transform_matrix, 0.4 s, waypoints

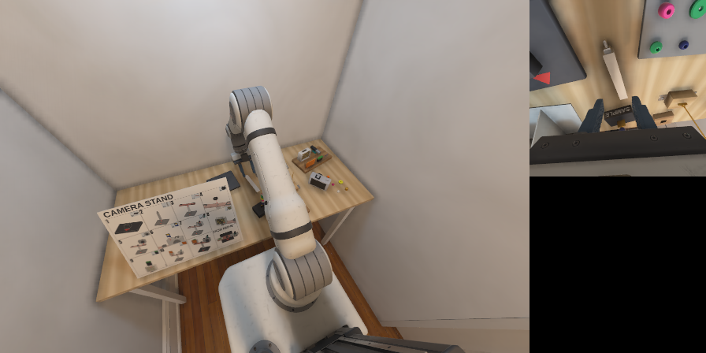R 575 -31 92, -45 -8 -89, 3 -100 8, 44. Base. Camera -5 121 774, 59 -25 -77, -38 -92 0
matrix: 0.895 0.025 -0.445 0.575 -0.011 -0.997 -0.079 -0.031 -0.446 0.076 -0.892 0.092; gripper: 0.044
base: 0.000 0.000 0.000

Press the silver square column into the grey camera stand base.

matrix: 0.852 0.193 -0.486 0.579 0.172 -0.981 -0.088 -0.035 -0.494 -0.009 -0.869 0.060
